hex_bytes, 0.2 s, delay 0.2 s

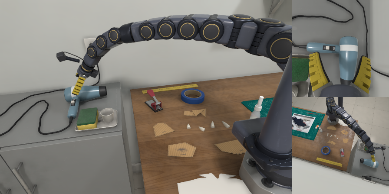R -292 298 628, -63 76 15, -11 -28 95, 73. Camera 413, -3 51 86, 100 5 0

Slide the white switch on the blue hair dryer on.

7F98018048008008002DA
